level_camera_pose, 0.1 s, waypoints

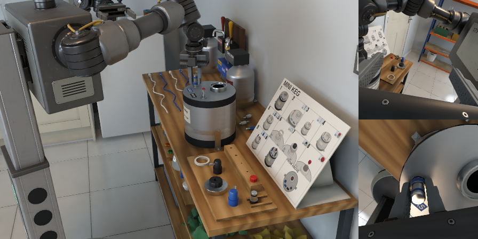R 35 604 1546, 0 100 1, 96 0 -28, 24. L -253 346 1614, 47 11 -87, -87 -7 -48, 110. Camera 833, -2 45 89, 100 5 0
R509651637500600501596500472024 L437586654547511413413493452110

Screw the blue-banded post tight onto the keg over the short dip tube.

R509651636499600501536501407000 L437587653548511413413493451110
